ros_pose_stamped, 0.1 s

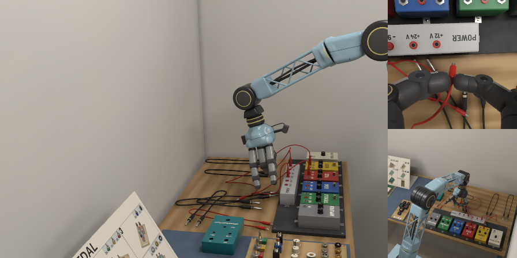R 676 -46 106, -30 3 -95, -7 100 5, 2, tips 0 -15 158, 30 110 169, 0 11 160, -30 98 175. Base. Camera 241 1500 722, 41 -87 -27, -91 -41 -5
pose: {position: {x: 0.6759, y: -0.0459, z: 0.1060}, orientation: {x: 0.038, y: -0.988, z: -0.022, w: 0.151}}
gripper: {position: 0.0024}
thumb: {thumb_x: 0.0000, thumb_y: -0.0145, thumb_z: 0.1584}
index: {index_x: 0.0303, index_y: 0.1097, index_z: 0.1692}
middle: {middle_x: 0.0000, middle_y: 0.0112, middle_z: 0.1597}
ring: {ring_x: -0.0303, ring_y: 0.0976, ring_z: 0.1752}
base: {forward: 0.0000, left: 0.0000, turn_left: 0.000}

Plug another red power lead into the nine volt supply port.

pose: {position: {x: 0.6772, y: -0.0736, z: 0.1445}, orientation: {x: -0.040, y: -0.995, z: -0.024, w: 0.084}}
gripper: {position: 0.0000}
thumb: {thumb_x: 0.0000, thumb_y: 0.0014, thumb_z: 0.1484}
index: {index_x: 0.0303, index_y: 0.1087, index_z: 0.1692}
middle: {middle_x: 0.0000, middle_y: -0.0118, middle_z: 0.1447}
ring: {ring_x: -0.0303, ring_y: 0.0966, ring_z: 0.1752}
